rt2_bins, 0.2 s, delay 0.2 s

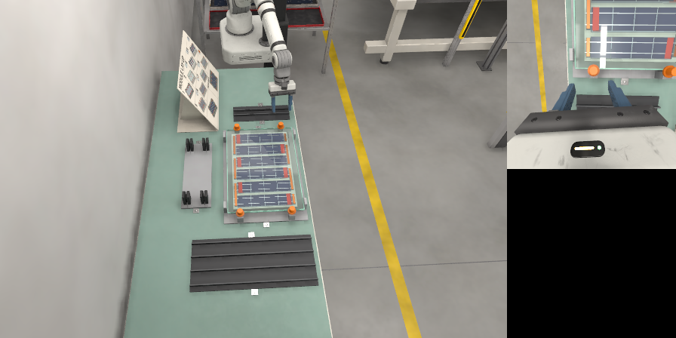R -64 738 119, -1 29 -96, 100 4 0, 62. Base. Camera 202 1984 1322, -7 -61 -79, -99 11 0

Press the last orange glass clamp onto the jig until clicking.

0 126 118 140 128 128 128 93 128 128 128
